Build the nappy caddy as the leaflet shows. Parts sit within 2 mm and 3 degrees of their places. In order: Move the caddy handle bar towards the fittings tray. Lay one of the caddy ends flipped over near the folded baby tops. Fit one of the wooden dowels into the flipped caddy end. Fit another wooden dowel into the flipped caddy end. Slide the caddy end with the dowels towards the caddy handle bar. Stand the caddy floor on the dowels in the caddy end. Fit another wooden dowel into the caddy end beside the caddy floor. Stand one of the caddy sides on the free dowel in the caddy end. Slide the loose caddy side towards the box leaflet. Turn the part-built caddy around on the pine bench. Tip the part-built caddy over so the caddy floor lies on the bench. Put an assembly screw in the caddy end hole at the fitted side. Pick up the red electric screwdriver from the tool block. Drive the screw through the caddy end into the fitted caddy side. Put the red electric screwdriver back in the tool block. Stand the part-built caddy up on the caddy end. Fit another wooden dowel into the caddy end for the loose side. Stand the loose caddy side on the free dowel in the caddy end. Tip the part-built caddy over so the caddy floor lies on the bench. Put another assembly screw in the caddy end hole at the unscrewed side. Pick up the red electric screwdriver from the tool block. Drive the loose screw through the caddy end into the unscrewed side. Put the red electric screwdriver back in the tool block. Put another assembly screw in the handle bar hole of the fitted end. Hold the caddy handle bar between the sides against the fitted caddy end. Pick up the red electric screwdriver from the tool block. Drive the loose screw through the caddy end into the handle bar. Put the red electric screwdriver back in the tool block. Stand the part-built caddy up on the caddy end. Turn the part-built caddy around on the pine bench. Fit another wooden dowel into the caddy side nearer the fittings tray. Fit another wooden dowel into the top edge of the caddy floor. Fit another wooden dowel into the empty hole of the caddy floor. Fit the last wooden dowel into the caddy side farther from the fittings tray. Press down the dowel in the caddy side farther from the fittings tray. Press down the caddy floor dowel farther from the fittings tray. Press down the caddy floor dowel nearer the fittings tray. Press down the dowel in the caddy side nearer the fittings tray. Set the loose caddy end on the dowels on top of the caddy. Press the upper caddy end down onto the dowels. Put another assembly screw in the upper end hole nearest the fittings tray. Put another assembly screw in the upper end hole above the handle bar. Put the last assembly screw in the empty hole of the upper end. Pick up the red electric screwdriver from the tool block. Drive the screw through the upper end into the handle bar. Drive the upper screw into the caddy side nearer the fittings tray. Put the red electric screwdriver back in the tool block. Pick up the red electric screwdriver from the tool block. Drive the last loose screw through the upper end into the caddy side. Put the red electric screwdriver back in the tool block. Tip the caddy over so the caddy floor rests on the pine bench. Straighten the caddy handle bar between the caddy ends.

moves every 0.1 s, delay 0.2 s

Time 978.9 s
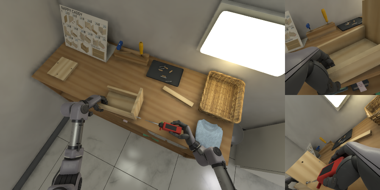C566 R540687277406510531531500595035t517518625i522568626m505568625r487567621l469562609e584641171 L433693314527596491467500406031t515476624i522430625m505431626r487432621l467429610e420651216 E500566

Lt500497500i500505500m500506500r500504500l501506500
Lt500497500i500505500m500506499r500504500l501506500
Lt500497500i500505500m500506499r500504500l501506500
Rt504550478r500494498 Lt500496500i500505500m500501500r500504500l501506500
Lt500496500i500505500r500504500l501506500
